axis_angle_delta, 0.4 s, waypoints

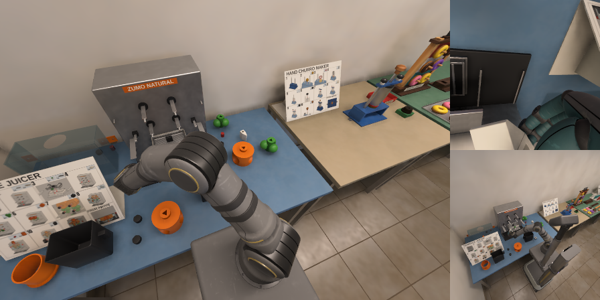R 524 285 205, 89 -40 -21, 12 65 -75, 20, tips 13 21 105, 18 54 106, 4 54 105. Base. Camera 11 132 785, 60 -23 -77, -36 -93 0

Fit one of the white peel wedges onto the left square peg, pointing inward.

position: 2.8 0.9 0.7; rotation: -0.71 -0.15 0.69 31.4; gripper: 0.5; thumb: 0.1 0.9 -0.2; index: 0.0 -0.7 -0.2; middle: 0.0 -0.3 -0.1
base: 0.0 0.0 0.0
